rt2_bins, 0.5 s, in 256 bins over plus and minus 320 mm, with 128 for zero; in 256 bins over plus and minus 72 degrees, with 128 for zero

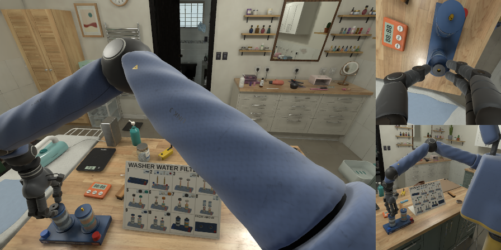R 683 385 162, 0 0 -100, -99 14 0, 34, tips 0 -29 176, 15 27 178, -15 27 178. Base. Camera 146 -22 781, 83 -22 -51, -25 -97 0

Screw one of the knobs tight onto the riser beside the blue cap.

0 128 128 128 129 127 207 196 128 128 128 128 128 128 128 128 128 128 128 128
